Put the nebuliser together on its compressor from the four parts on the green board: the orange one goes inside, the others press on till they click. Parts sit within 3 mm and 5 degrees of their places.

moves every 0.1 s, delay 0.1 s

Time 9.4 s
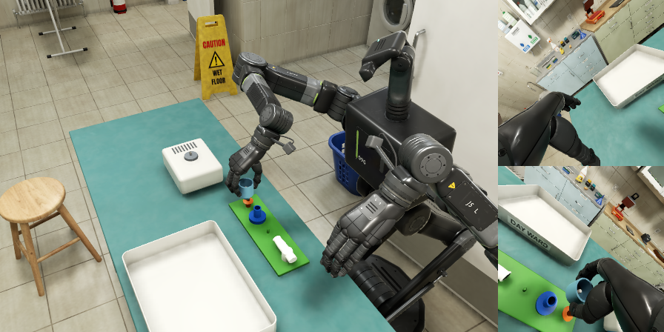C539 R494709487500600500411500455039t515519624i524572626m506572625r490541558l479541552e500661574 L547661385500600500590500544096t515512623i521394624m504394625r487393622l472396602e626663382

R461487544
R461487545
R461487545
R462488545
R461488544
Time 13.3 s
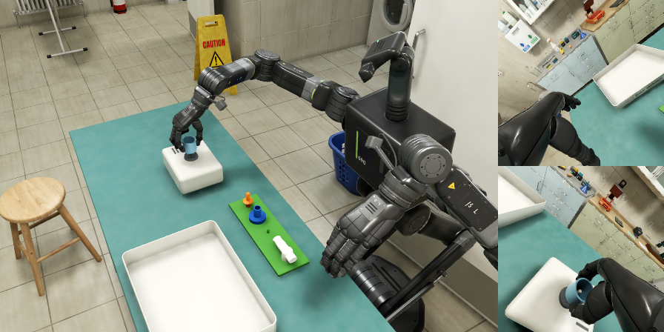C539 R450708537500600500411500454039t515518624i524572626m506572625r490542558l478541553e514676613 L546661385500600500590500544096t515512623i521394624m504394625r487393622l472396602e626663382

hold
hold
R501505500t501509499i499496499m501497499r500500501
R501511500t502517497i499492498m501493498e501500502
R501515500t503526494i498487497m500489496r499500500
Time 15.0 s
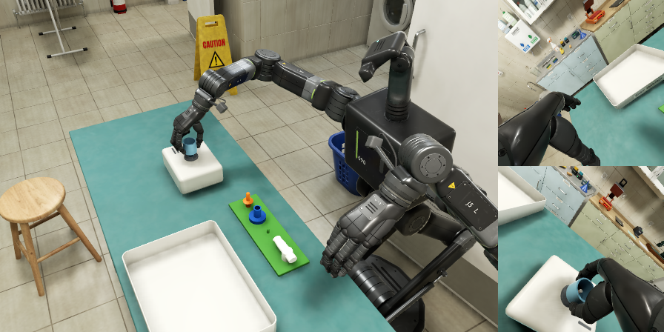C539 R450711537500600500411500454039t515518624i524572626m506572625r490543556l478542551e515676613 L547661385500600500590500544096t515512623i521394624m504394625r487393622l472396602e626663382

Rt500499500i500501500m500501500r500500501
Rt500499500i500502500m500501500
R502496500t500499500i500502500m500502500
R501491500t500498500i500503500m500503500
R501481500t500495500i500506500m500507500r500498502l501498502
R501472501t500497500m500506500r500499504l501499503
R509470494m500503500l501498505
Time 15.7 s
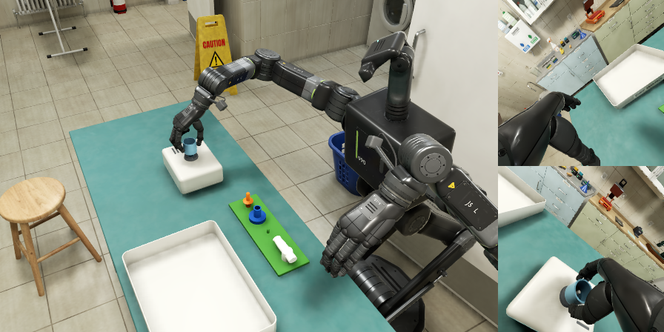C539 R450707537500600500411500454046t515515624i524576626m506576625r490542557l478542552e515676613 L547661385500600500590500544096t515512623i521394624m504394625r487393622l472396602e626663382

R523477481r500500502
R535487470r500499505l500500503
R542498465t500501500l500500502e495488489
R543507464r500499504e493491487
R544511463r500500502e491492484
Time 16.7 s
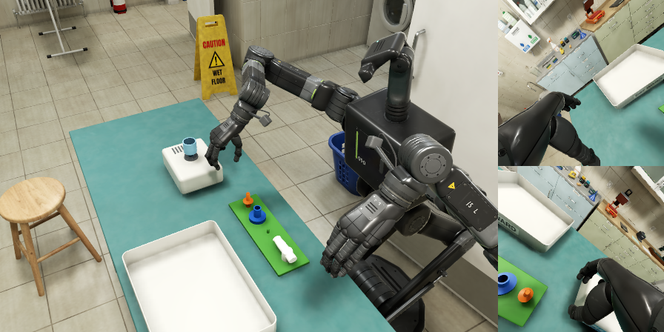C539 R483705508500600500411500454050t515514624i524579626m506579625r490540566l479540559e507667598 L547661385500600500590500544096t515512623i521394624m504394625r487393622l472396602e626663382

R533519473e489494469 L501499501
R523520481
R514518490
R507515497
R502509500
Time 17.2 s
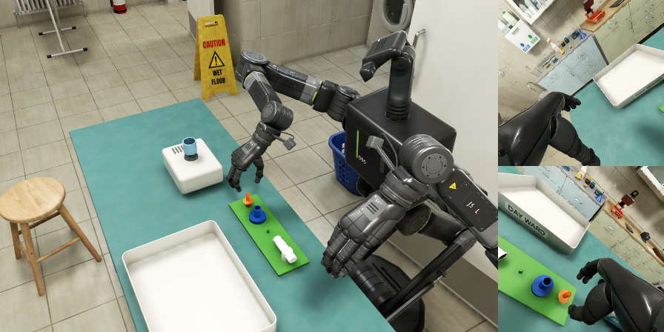C539 R497715495500600500411500454050t515514624i524579626m506579625r490540566l478539560e501665584 L547661385500600500590500544096t515512623i521394624m504394625r487393622l472396602e627663382

R500505501
R500502501
hold
hold
hold
hold
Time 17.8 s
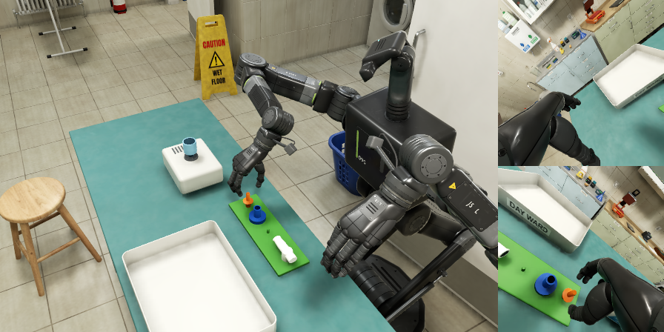C539 R498718495500600500411500454050t515514624i524579626m506579625r490540566l478539560e501667584 L547661385500600500590500544096t515512623i521394624m504394625r487393622l472396602e626663382

R500500502
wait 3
R500501501t500505500i500495500m500495500
R500503501
R500505501t500505500i500494500m500495500
R500505501t500504500i500494500m500495500
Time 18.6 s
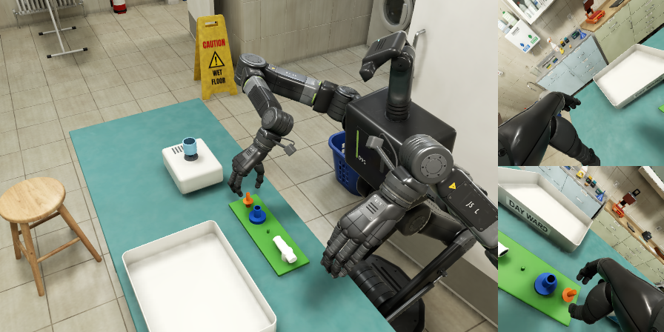C539 R498719495500600500411500454044t515517624i524576626m506576625r490540566l478539560e501667584 L547661385500600500590500544096t515512623i521394624m504394625r487393622l472396602e626663382

R500506501t500504500i500494500m500495500
R501506501t500504500i500494500m500495500
R501506501t500504500i500494500m500495500
R501505501t500504500i500494500m500495500
R500504501t500504500i500494500m500495500
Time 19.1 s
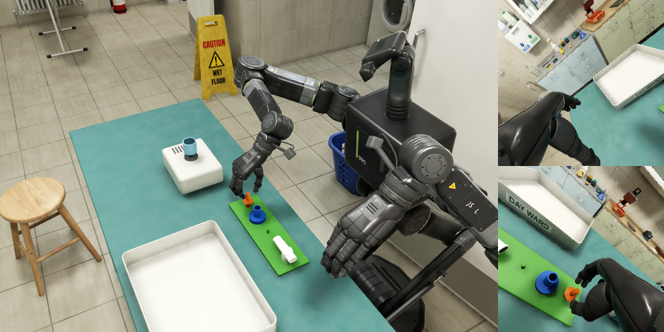C539 R498722495500600500411500454030t515523624i524567626m506569625r490540566l478539560e500669584 L547661385500600500590500544096t515512623i521394624m504394625r487393622l472396602e626663382

R500503501t500505500i500494500m500495500
Rt500505500i500494500m500495500
R501500501t500505500i500493500m500495500
Rt499505500i500493500m500495500
Rt499505500i500493500m500495500
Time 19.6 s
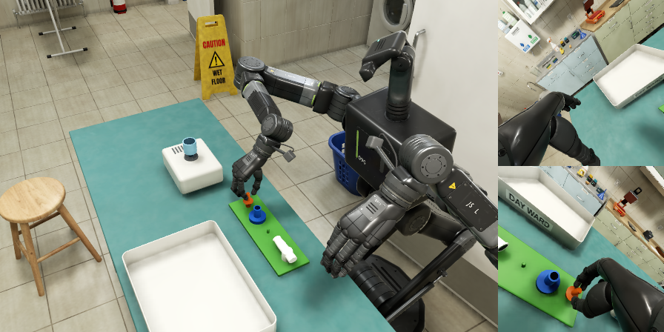C539 R498724495500600500411500454013t516530625i524557626m506560625r490540566l478539560e500670584 L547661385500600500590500544096t515512623i521394624m504394625r487393622l472396602e626663382

Rt500505500i500494499m500495500
Rt500505500m500495500
Rt500502499m500499499
Rt501506498i499497499m500498498r500500499l500500499
Rt501510496i498495498m500496497r500500497l501500497
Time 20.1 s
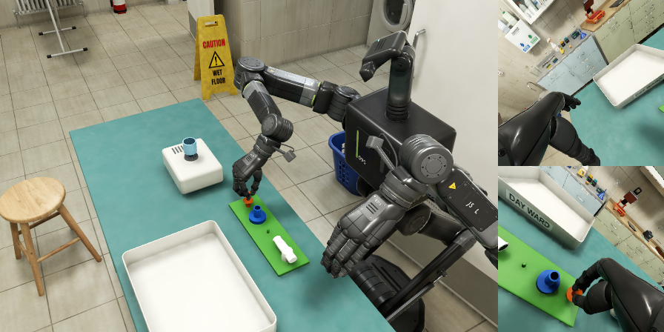C539 R498724495500600500411500454005t515534625i524551625m506556626r490540566l478539560e500670584 L547661385500600500590500544096t515512623i521394624m504394625r487393622l472396602e626663382

Rt501512496i498494498m500494497
Rr500500497l501501497
R500497501r500500497l501501497
R500491502
R499483503r500500497l500500498
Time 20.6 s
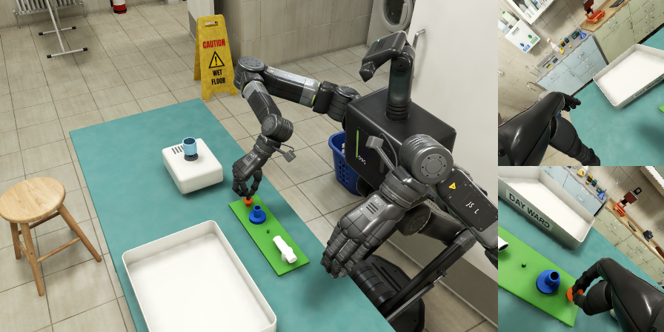C539 R497723495500600500411500454002t515536624i524549625m507556625r490540561l479540555e500669584 L547661385500600500590500544096t515512623i521394624m504394625r487393622l472396602e626663382

R496474505i499496499r500500497l500500498
R488469512
R477466521m499493497r500501497l500501498
R469468529
R464469533e515499534
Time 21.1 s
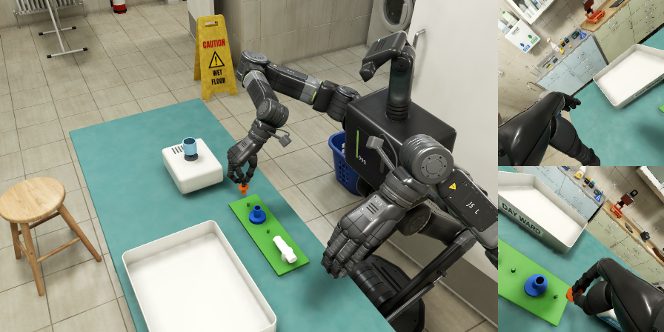C539 R493711499500600500411500454002t515536624i524549625m507556625r490540558l479540553e503666590 L547661385500600500590500544096t515512623i521394624m504394625r487393622l472396602e626663382

R462471535e515500530
R462473535i499497499r499501499l500501499e514501526
R462474535
R462474535
R462475535
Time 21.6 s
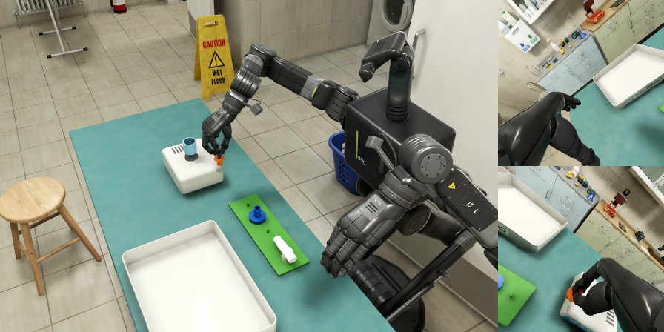C539 R474697517501600500411500454001t515536624i524548625m506556625r490542556l478542551e510667604 L547661385500600500590500544096t515512623i521394624m504394625r487393622l472396602e626663382

R461475536
R463480534
R467486530
R476496523
R486505514
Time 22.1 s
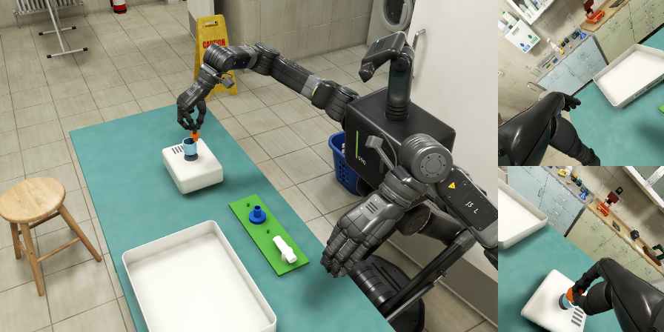C539 R455687534501600500411501454001t515536624i524548625m506556625r490542556l478542551e513668608 L547661385500600500590500544096t515512623i521394624m504394625r487393622l472396602e626663382

R494509507
R498508503
R500505501
R501502500
hold
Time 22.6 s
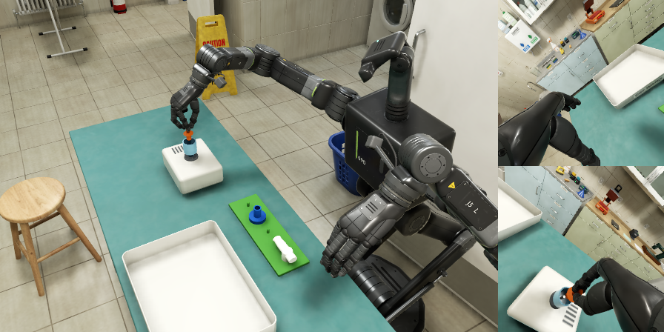C539 R450691538500600500411500454001t515536624i524548625m506556625r490542556l478542551e513670610 L547661385500600500590500544096t515512623i521394624m504394625r487393622l472396602e626663382

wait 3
R501499500
R502499500
hold
hold
Rt500510497i499498499r500501500
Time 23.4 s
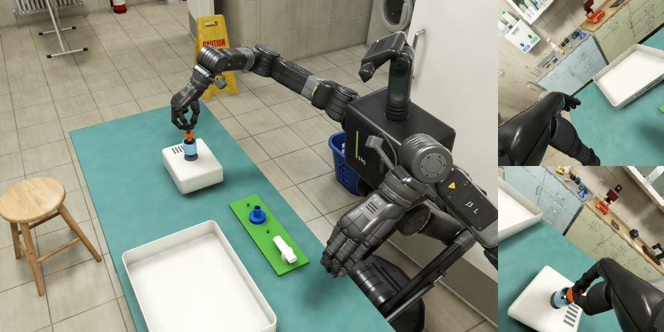C539 R451691537500600500411500454001t515536624i524548625m506556625r490542556l478542551e513670610 L547661385500600500590500544096t515512623i521394624m504394625r487393622l472396602e626663382

R501499500
hold
R501500500i500501500m500492496
R501502500
R501504500
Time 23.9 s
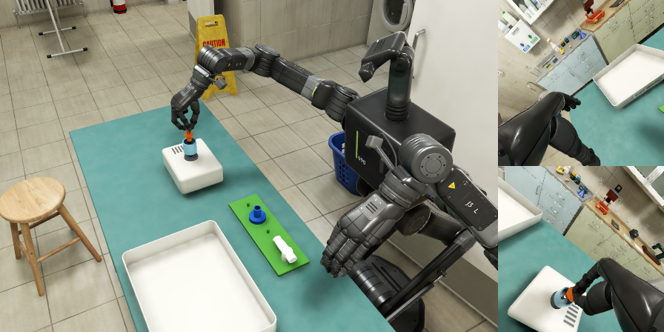C539 R451691537500600500411500454000t514536624i523546624m506556625r490543556l478542551e513670610 L547661385500600500590500544096t515512623i521394624m504394625r487393622l472396602e626663382

R500505500
R500506500
R501506500
R501505500
R501504501
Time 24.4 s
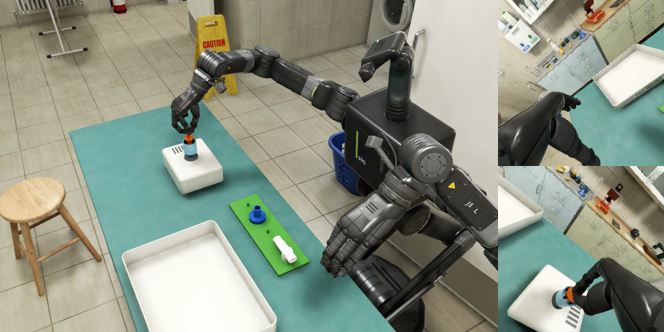C539 R451694537500600500411500454000t514536624i523546624m507556625r490543556l478542551e513672610 L547661385500600500590500544096t515512623i521394624m504394625r487393622l472396602e626663382

R501505501i501503501m499493496
R501505501
R501505500
R501505500m500491496
R501505500e502499502
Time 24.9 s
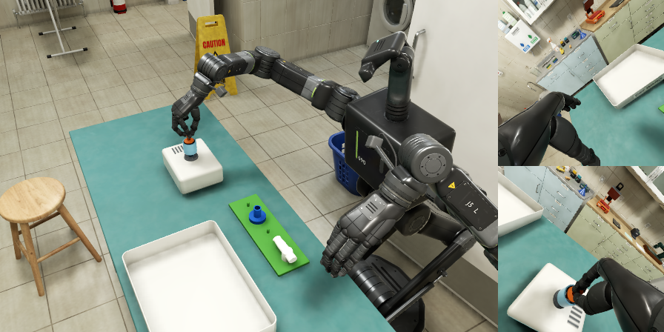C539 R451697537500600500411500454000t515537624i523548625m506557625r490543556l478542551e514673611 L547661385500600500590500544096t515512623i521394624m504394625r487393622l472396602e626663382

R501505500
R501504500
R501505500
R501504501
R501503501
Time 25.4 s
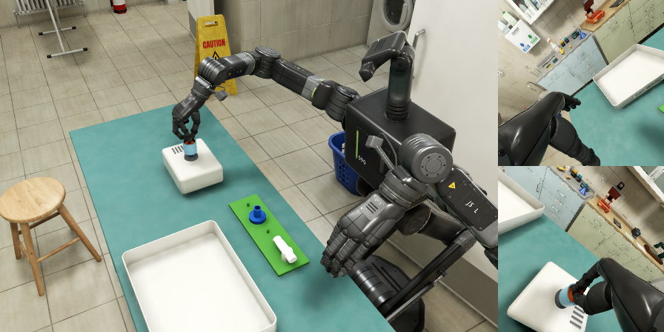C539 R451701537500600500411500454000t515537624i523548625m507557625r490543556l478542551e514673612 L547661385500600500590500544096t515512623i521394624m504394625r487393622l472396602e626663382

hold
hold
hold
Rt500506498i500501500m499494497
R501498500t500502499m500498499
Rt500499500m500501500
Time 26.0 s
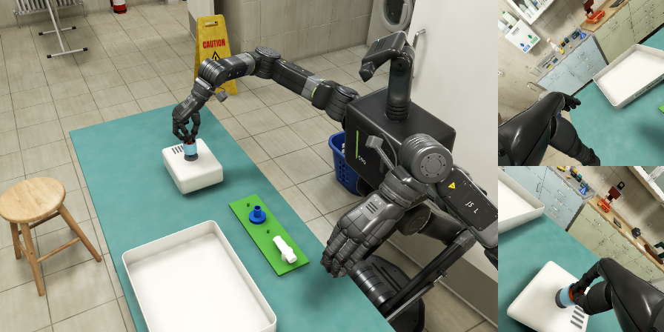C539 R451701537500600500411500454001t515536624i523547625m506557625r490543556l478542551e514673612 L547661385500600500590500544096t515512623i521394624m504394625r487393622l472396602e626663382

Rt500499500i500502501m500502500
Rt501499500i500504501m500502500
Rt501498500i501506502m500502500
R501493501t500494500i502513502m500506500r500499502l500499501
R502488500t500488501i502527501m500511500l500498504
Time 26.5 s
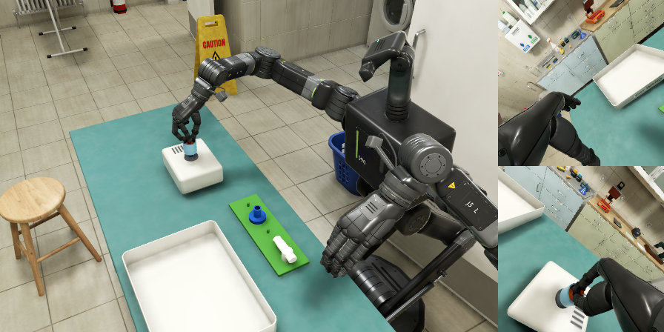C539 R451700537500600500411500454008t515533624i523550626m507561625r490542556l478542551e514673612 L547661385500600500590500544096t515512623i521394624m504394625r487393622l472396602e626663382

R506482495t500484501i501526499m500515500r500498506l501497504
R513481488t500487500i499519499r500499504l501499505
R524487477t500494500i499508499m500506500
R533498468r500500502l500500503
R539507462r500500502e493492487
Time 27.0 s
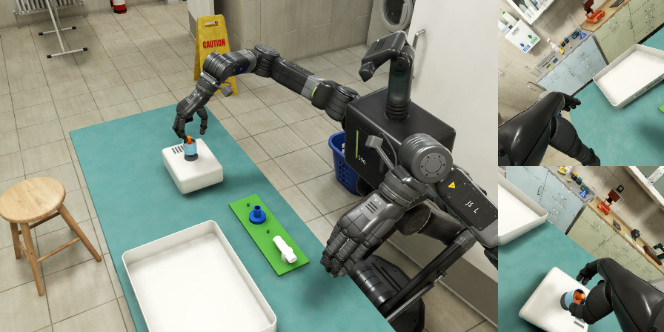C539 R457694531500600500411500454043t515518624i523576626m507575625r490541562l479539557e513670610 L547661385500600500590500544096t515512623i521394624m504394625r487393622l472396602e626663382

R539511461r500500502l500500502e492490484
R539513461r500500502
R540514462r500500502l501500501
R540514462r500500502
R540514462
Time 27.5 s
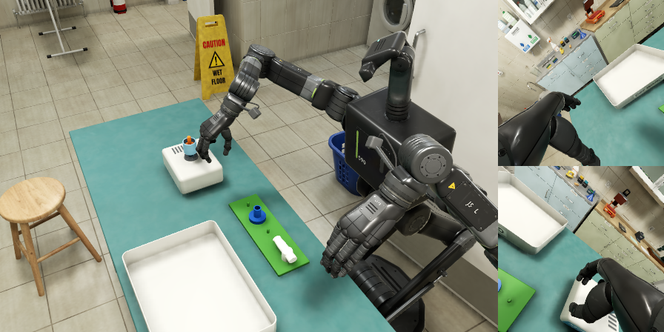C539 R478701509500600500411500454043t515518625i523576626m507575625r490540565l479539559e507666598 L547661385500600500590500544096t515512623i521394624m504394625r487393622l472396602e626663382

R539515462
R539516462e488490461
R539517462
R537518465
R532520470
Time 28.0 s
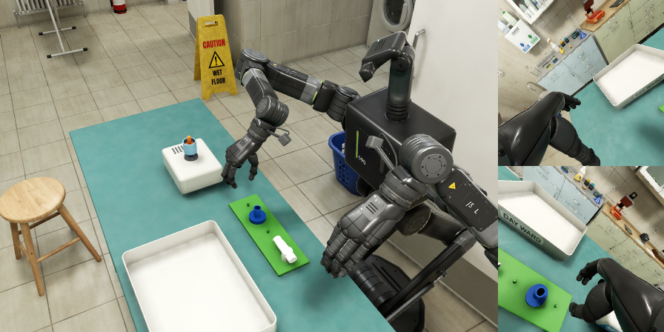C539 R497710489500600500411500454043t515518625i523576626m507576625r490541566l479539559e501662578 L547661385500600500590500544096t515512623i521394624m504394625r487393622l472396602e626663382

R525520476
R516518486
R508516494
R503512500
R501508501
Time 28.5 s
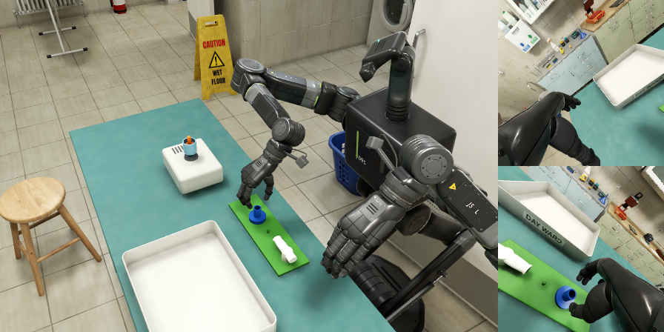C539 R504719481500600500411500454043t515518625i523576626m507575625r490541566l479539559e498664568 L547661385500600500590500544096t515512623i521394624m504394625r487393622l472396602e626663382

hold
R500501501
hold
hold
hold
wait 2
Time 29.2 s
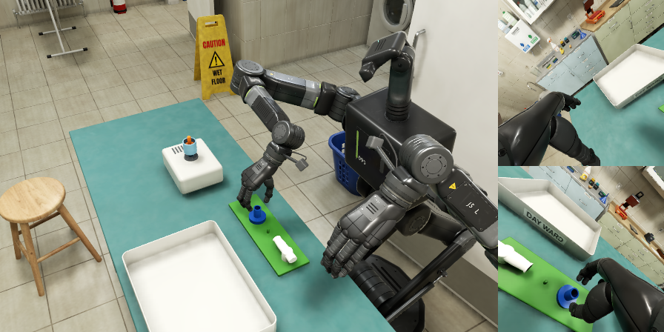C539 R504721482500600500411500454043t515518625i523576626m507575626r490541566l479539559e498665567 L547661385500600500590500544096t515512623i521394624m504394625r487393622l472396602e626663382

R500499502
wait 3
R500506502t500506500i500494500m500495500
R500513502
R500518502t500506500i500494500m500494500
R501518501t500505500i500493500m500494500
R501514501t500505500i500494500m500494500
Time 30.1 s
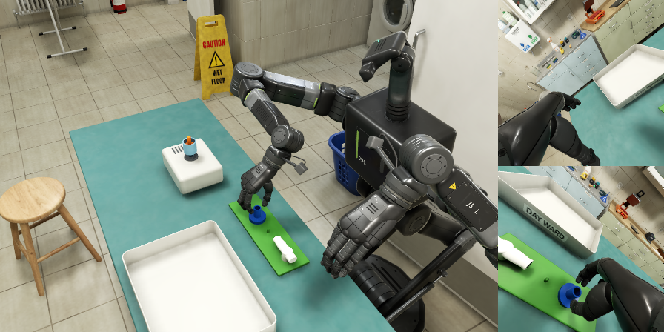C539 R504725482500600500411500454032t515523625i523570626m507571626r490541566l479539559e497668567 L547661385500600500590500544096t515512623i521394624m504394625r487393622l472396602e626663382

R501509501t500505500i500493500m500494500e499502499
R500503501t500505500i500493500m500494500
R500500501t500505500i500493500m500494500
Rt500500499i500498499m500494499
Rt500503499i500496499m500499499
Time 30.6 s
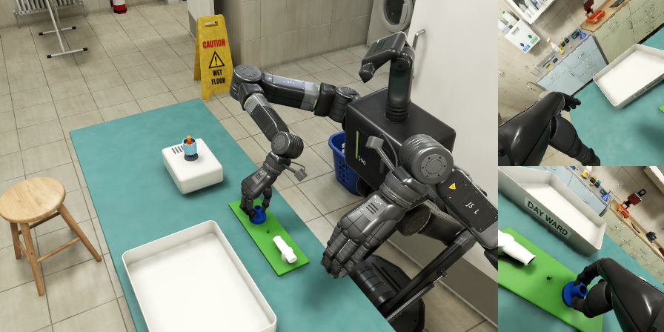C539 R504729482500600500411500454019t515529625i524562627m507562626r490541566l479539559e497669567 L547661385500600500590500544096t515512623i521394624m504394625r487393622l472396602e626663382

Rt501509498i500495498m499498499r500500499
Rt502514496i499493498m499497498r500500497l500500497
Rt501512497i499494498l501500497
R501496501t501510498m500497499r500500497
R501491501t501508498r500500497l501501498
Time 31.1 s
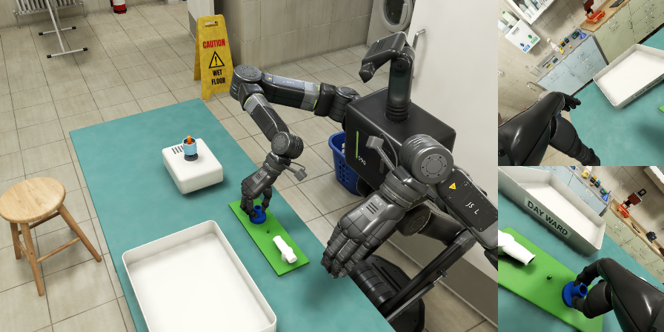C539 R504730482500600500411500454016t515530624i524561626m506560625r490540563l479539557e497669567 L547661385500600500590500544096t515512623i521394624m504394625r487393622l472396602e626663382

R499482503l500500498
R495473506t502508498r500500497l500500498
R487468514m500498499l500500498
R477467525
R469467534r500501499l500501499
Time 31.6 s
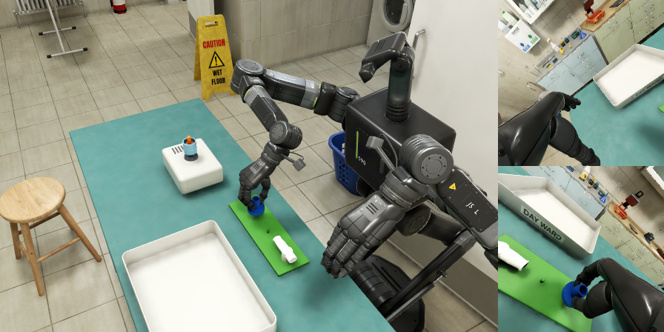C539 R501719485500600500411500454017t515529624i524560626m506560625r490540559l479540554e499664575 L547661385500600500590500544096t515512623i521394624m504394625r487393622l472396602e626663382

R464469538
R463472539
R462474539r500501499l500501499e515501541
R462474539
R462474540
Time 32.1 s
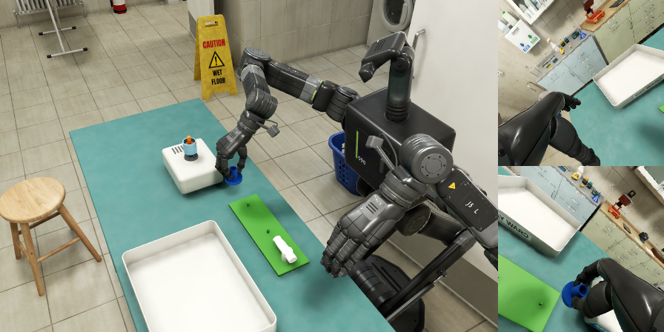C539 R484706502500600500411500454017t515529624i524560626m506561625r490541559l478541553e505665593 L547661385500600500590500544096t515512623i521394624m504394625r487393622l472396602e626663382

R462474540
R462474540
R462475540
R462476540
R464481538
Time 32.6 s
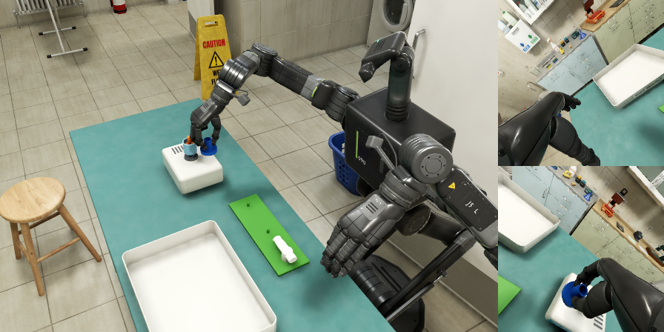C539 R465693522501600500411500454017t515529624i524560626m506561625r490542558l478541552e511667606 L547661385500600500590500544096t515512623i521394624m504394625r487393622l472396602e626663382

R468486534e506499508
R477496526
R486504516
R494510508
R498508503
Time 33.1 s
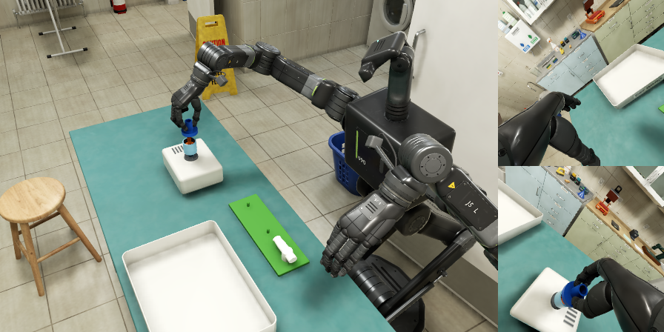C539 R451689537501600500411500454017t515529624i524560626m506561625r490542558l478541552e513668610 L547661385500600500590500544096t515512623i521394624m504394625r487393622l472396602e626663382

R501505500
R501502499
hold
hold
R501499501
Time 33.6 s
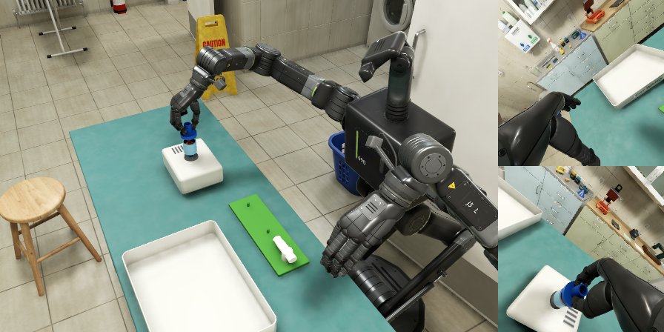C539 R450692538500600500411500454017t515529624i524560626m506561625r490542558l478541552e514670610 L547661385500600500590500544096t515512623i521394624m504394625r487393622l472396602e626663382

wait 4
R502499499
hold
hold
hold
R501504500
R500510500
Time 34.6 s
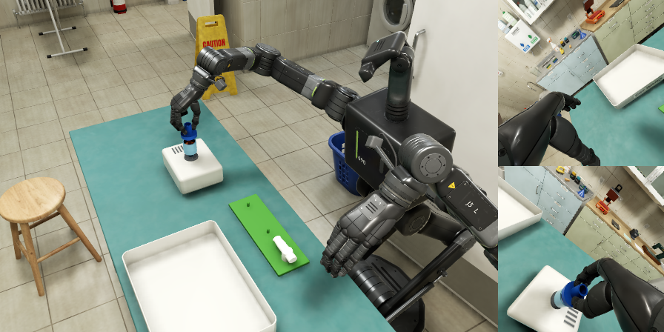C539 R451692537500600500411500454017t515529624i524560626m506561625r490542558l478541552e514670610 L547661385500600500590500544096t515512623i521394624m504394625r487393622l472396602e626663382

R500511500
R501508500
R501505500
R501505501
R501506501
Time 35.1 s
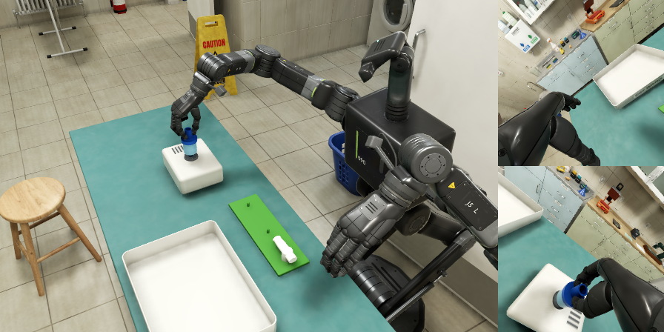C539 R450697537500600500411500454017t515529624i524560626m506561625r490542558l478541552e514671611 L547661385500600500590500544096t515512623i521394624m504394625r487393622l472396602e626663382

R501505501
R501503500
R501500500
hold
hold
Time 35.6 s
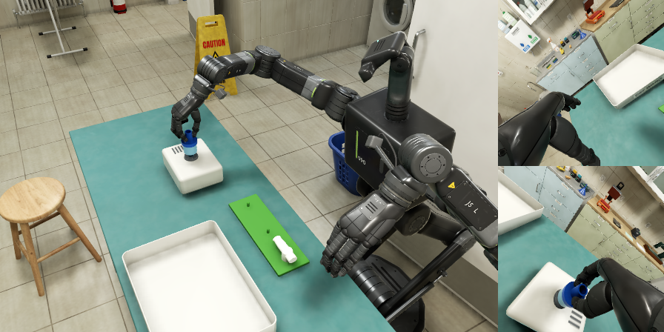C539 R450699537500600500411500454017t515529624i524560626m506561625r490542558l478541552e514672612 L547661385500600500590500544096t515512623i521394624m504394625r487393622l472396602e626663382

R501503500t503514496i498491497m500496498
R501507500t503518495i498489497m500494498r499501499
R501512500l500500499
R501516500r500501498
R501516501
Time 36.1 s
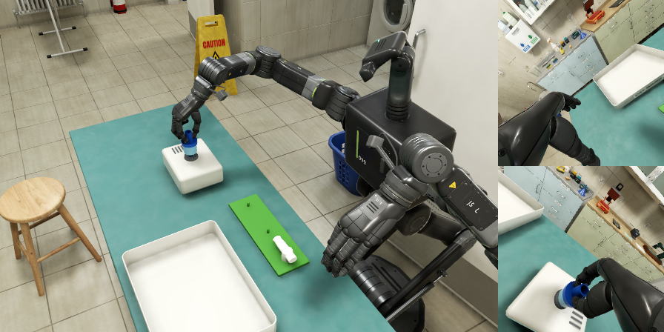C539 R450700537499600499411499454015t514530624i524559626m506560625r490543557l478541552e514673612 L547660385500600500590500544096t515512623i521394624m504394625r487393622l472396602e626663382

R501513500t502517495i498492497m500494498
R500507500
R500500500
R501499500
R501499500
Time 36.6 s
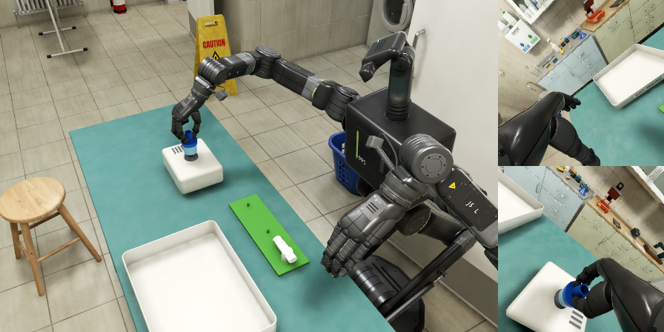C539 R450700537500600500411500454015t514530624i524559626m506560625r490543556l478541551e514673612 L547661385500600500590500544096t515512623i521394624m504394625r487393622l472396602e626663382

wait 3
Rt501509498i499495499m500497499
R501499500t500501500i500500501m500499500
Rt500499500i500501500m500501500
R501498500t500499500i500502500m500502500
R501494500t500498500i500502499m500503500
R501487500t500498500i500503500m500503500
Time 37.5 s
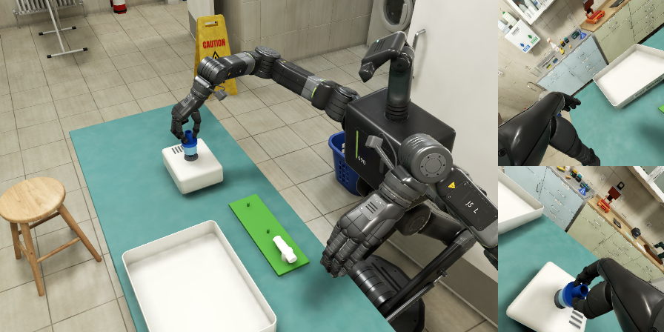C539 R450700537501600500411500454019t514528625i525561626m506562625r490543556l478541551e514673612 L547661385500600500590500544096t515512623i521394624m504394625r487393622l472396602e626663382

R502477499t501492500i500510500m500508500r500499502l500500502
R505472496t501488500i499515500m500513500r500498506l501498505
R515477483i499513499m500512500r500499505
R526487469t501495500m500508500r500499503l500499502e494486486
R534498459r500498503l500500502e493488485
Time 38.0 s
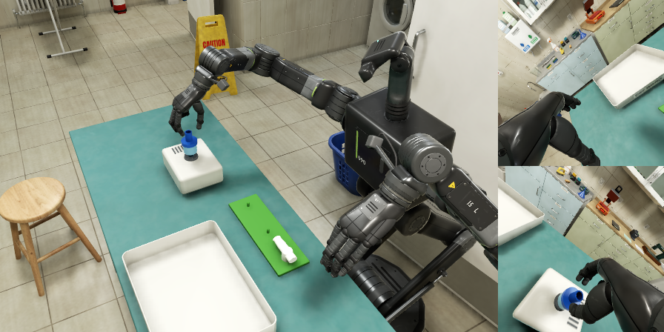C539 R455690531500600500411500454046t515516625i524577625m506577625r490541561l479539556e512668607 L547660385500600500590500544096t515512623i521394624m504394625r487393622l472396602e626663382

R536505457r500499504e492488482
R536511458r500500504
R535512459r500500502l500500502
R536513458r500500501
R536513457
